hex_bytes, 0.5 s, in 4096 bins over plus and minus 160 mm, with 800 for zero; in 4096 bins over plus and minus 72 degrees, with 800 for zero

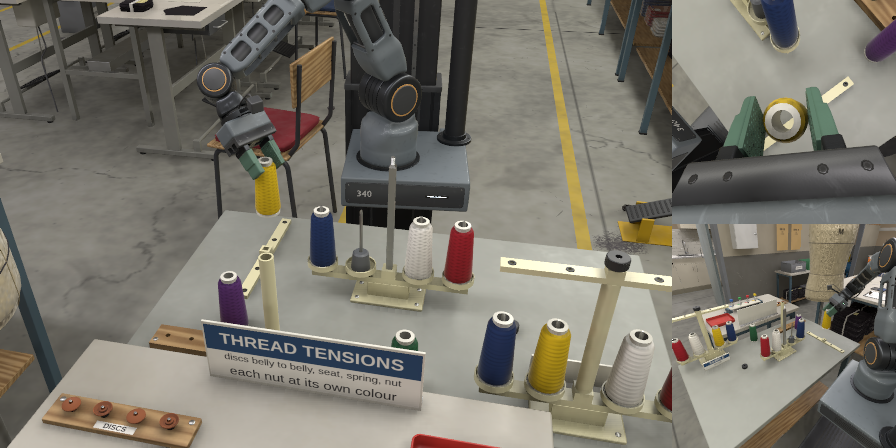R -146 565 1115, 50 72 -47, -69 0 -73, 42. Camera 1566, -1 53 85, 100 2 0

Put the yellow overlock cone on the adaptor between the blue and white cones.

E696E091A7FE7EE8029A5
